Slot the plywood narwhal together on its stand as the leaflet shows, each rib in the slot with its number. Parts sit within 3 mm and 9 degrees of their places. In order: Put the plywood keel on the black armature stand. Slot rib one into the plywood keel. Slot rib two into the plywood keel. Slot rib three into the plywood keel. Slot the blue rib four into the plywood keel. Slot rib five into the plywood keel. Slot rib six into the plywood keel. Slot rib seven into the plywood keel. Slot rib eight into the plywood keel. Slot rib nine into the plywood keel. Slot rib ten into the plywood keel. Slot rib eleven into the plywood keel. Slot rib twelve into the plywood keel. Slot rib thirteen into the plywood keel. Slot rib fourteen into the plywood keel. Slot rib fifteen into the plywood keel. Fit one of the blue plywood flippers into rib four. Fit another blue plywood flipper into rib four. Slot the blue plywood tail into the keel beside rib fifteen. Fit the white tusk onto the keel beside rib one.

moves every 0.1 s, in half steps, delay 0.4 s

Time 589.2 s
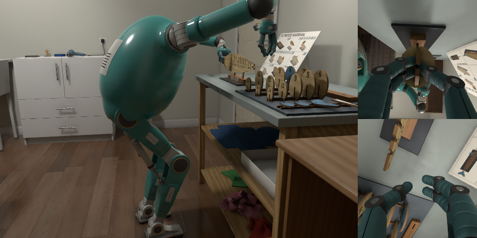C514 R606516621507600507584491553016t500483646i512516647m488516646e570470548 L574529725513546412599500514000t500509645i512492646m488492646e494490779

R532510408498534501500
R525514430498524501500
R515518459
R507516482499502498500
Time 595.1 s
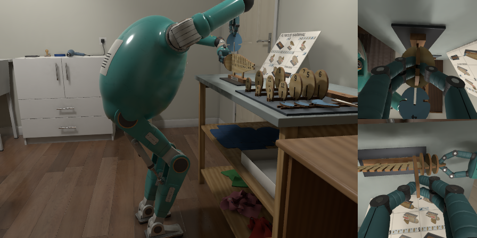C514 R577490699500600506485494599000t500492644i512508646m488509646e573457625 L574529725513546412599500514000t500509645i512492646m488492646e494490779

hold
R500500497
hold
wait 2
R502506499501504502500
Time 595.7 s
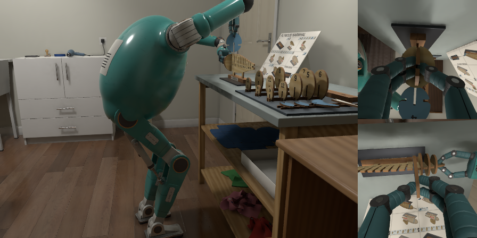C514 R577490699500600506486494599000t500492644i512508646m488509646e573457626 L574529725513546412599500514000t500509645i512492646m488492646e494490779

R502510496503506500500
R502514496
R502518499
R500534500
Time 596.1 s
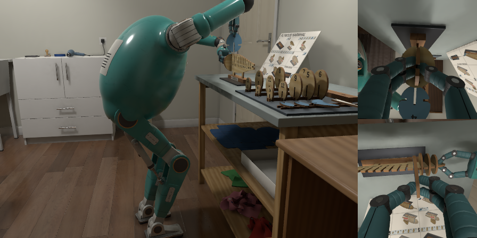C514 R577490699499600507487493599000t500492644i512508646m488509646e574457625 L574529725513546412599500514000t500509645i512492646m488492646e494490779

R500546500e513518491
R502552499e513520491
R502552499e512522493
R502548499e512524493
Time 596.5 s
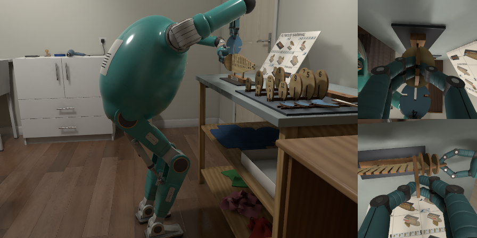C514 R578494699500600508488492599000t500492644i512508646m488509646e575459623 L574529725513546412599500514000t500509645i512492646m488492646e494490779

R502542499e510520497
R500534500e508516497
R500528500e506512501
R502520499t500519490i500484492m500485493
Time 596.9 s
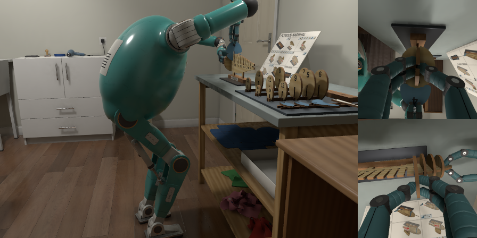C514 R578504698500600508488492599000t500492644i512508646m488509646e578464621 L574529725513546412599500514000t500509645i512492646m488492646e494490779

hold
hold
R500506500
R500500500500500500500
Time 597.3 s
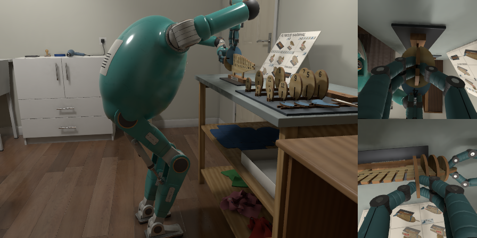C514 R578509698500600508488492599000t500492644i512509646m488509646e579466621 L574529725513546412599500514000t500509645i512492646m488492646e494490779

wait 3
Rt500516492i500486493m500487494
Rt500507497i500494498m500494498
Rt500499500i500501500m500501500
Rt500498500i500502500m500502500
hold
hold
R500500500t500498500i500502500m500502500
R498484501504498502500t500496500i500503500m500503500
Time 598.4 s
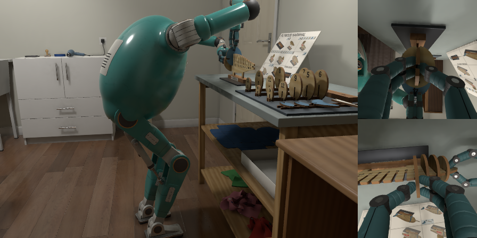C514 R578509698500600508488492599004t500490645i512510646m488511646e579466620 L574529725513546412599500514000t500509645i512492646m488492646e494490779

R500464503511496502500m500503500
R498468511513496501500t500497500i500503500
R495486521508498501500t500498500
R496500518t500498500i500502500m500501500
R499508508m500501501
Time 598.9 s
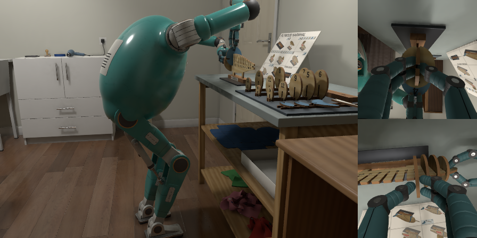C514 R577508699499600509488491599008t500488645i512512646m488513646e579466620 L574529725513546412599500514000t500509645i512492646m488492646e494490779

R500514503502500499500t500499501
R500520500
R500530500t500498501
R500538500t500496502
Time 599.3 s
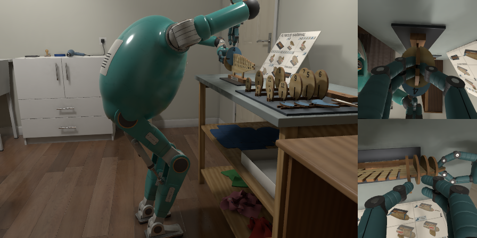C514 R577504702498599515486485598014t500484645i512515646m488515646e579466621 L574529725513546412599500514000t500509645i512492646m488492646e494490779

R501542502
R501542502t500495502
R500534500t500495502
R500526497e504504495
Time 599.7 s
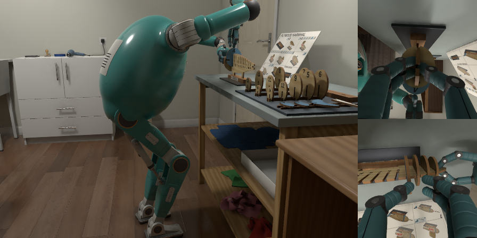C514 R577508702499599516486484598013t500486644i512515646m488516647e580468620 L574529725513546412599500514000t500509645i512492646m488492646e494490779

R500516497t500495502e502502493
hold
R502516499t500493503
Rt500492503
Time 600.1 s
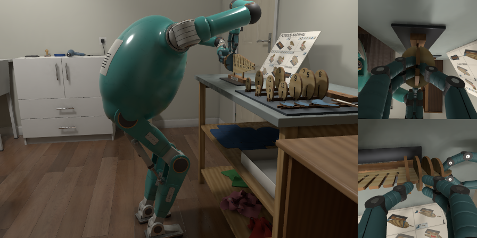C514 R577514702498599516486484598014t500485645i512515646m488516647e581471620 L574529725513546412599500514000t500509645i512492646m488492646e494490779

R502514499
R502500496498504501500t500491503
R503484490500510503500t500490504
R509478459500518503500t500494502
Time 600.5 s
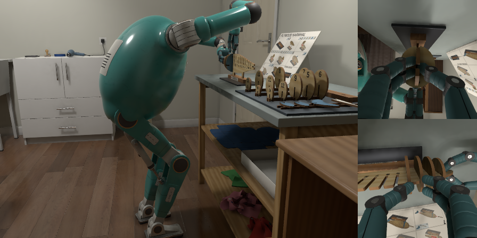C514 R577514702499599516486484598013t500486644i512515646m488516647e581470619 L574529725513546412599499514000t500509645i512492646m488492646e494490779

R517480421498526501500t500502499
R523492399498528501500t500505498e516488404
R524500394498528501500t500505498
R522504395498528501500
R522506395498526501500
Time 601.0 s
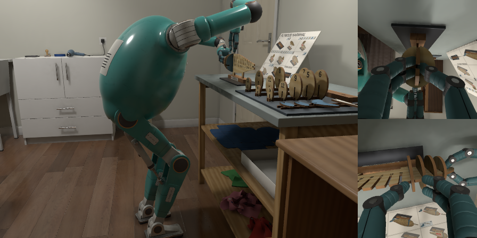C514 R578511696499599515496485599021t500477648i512516646m488516647e583468611 L574529725513546412599500514000t500509645i512492646m488492646e494490779

R524506394497526502500
R524504394497526502500e484500400
R522506395497526502500e477500400
R522506395498528501500e470502401
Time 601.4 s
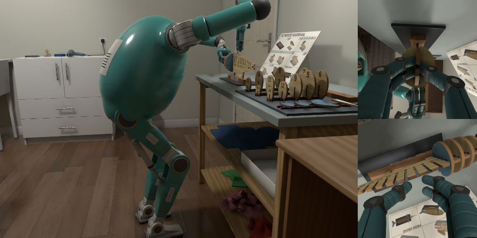C514 R583511673502599515517485597016t500482645i512516646m488516647e585468588 L574529725513546412599500514000t500509645i512492646m488492646e493490779

R523504396498526501500e464504407
R523504396497526502500e458504409
R522506395497526502500
R525504395498528501500
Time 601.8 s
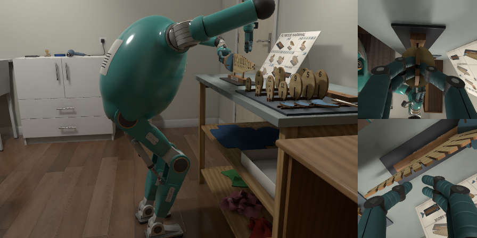C514 R588512649504599513536487592016t500483645i512516646m488516647e580469566 L574529725513546412599500514000t500509645i512492646m488492646e493490779

R525506395498528501500
R524504394497526502500
R522504395496526501500
R523506396497526500500
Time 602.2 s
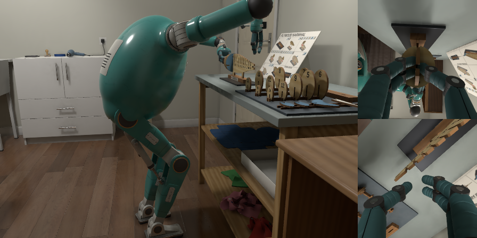C514 R593513629505599512552488585016t500483645i512516646m488516647e572470551 L574529725513546412599500514000t500509645i512492646m488492646e493490779

R525506395498526501500
R524504394498526501500
R524504394498528501500
R522506395497528500500
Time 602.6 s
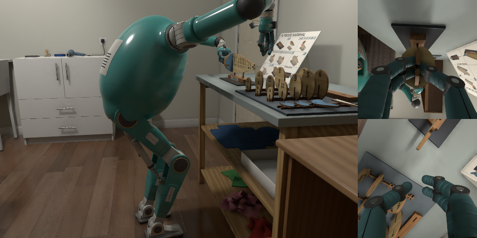C514 R598514606506599509568489572016t500483645i512516646m488516647e560471536 L574529725513546412599500514000t500509645i512492646m488492646e493490779

R523506396496526501500
R523504396497526502500
R522504395498526501500e472506486
R524506394498528501500
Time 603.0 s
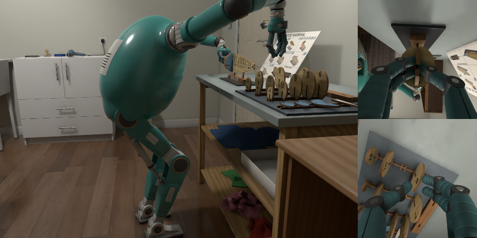C514 R603515583507600507581490557016t500483645i512516646m488516647e547471527 L574529725513546412599500514000t500509645i512492646m488492646e494490779

R525504395497528500500
R522506395497526500500
R521506403497524500500
R521508413498524501500
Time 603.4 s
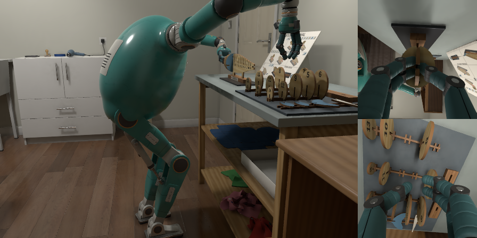C514 R608516560506600504591492540016t500483645i512516646m488516647e539471523 L574529725513546412599500514000t500509645i512492646m488492646e494490779

R514514438498516501500
R507520465
R503514488
R502504496
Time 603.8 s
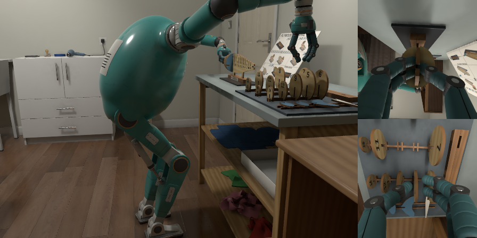C514 R612517537507600502597493521016t500483645i512516646m488516647e536471521 L574529725513546412599499514000t500509645i512492646m488492646e493490779

hold
hold
hold
hold
